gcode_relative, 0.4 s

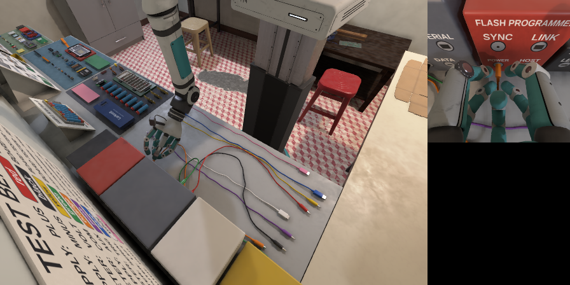R 598 -61 54, 79 10 -61, -41 -65 -64, 25, tips 0 -29 146, 28 -9 147, 7 10 146, 12 -17 93, -11 -3 146. Base. Camera 717 393 669, -40 -44 -80, -72 70 -3

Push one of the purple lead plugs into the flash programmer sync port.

G91 G1 X-29.3 Y-12.4 Z24.1 A0.1 B0.6 C-4.3 S25.4
